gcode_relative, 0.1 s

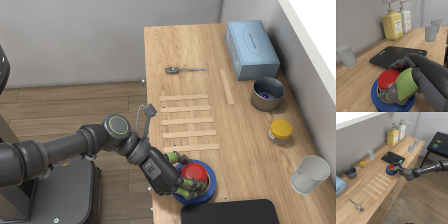R 597 -299 52, 76 19 -62, 25 -97 1, 54, tips 17 14 113, 27 83 114, 7 86 114, -13 47 55, -26 45 51. Camera 513 -609 698, 5 61 -79, 100 -8 0

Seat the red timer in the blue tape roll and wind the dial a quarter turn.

G91 G1 X-0.4 Y0.4 Z-0.1 A-0.1 B0.1 C-3.9 S39.3
